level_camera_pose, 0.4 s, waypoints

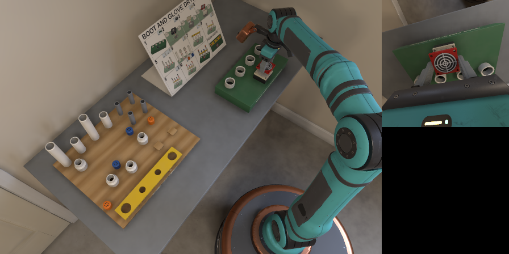R 322 863 800, 0 100 0, -61 0 -79, 59. Base. Camera 989, 0 87 50, 100 0 0
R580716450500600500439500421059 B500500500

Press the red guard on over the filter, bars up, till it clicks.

R580717450500600500439500421047
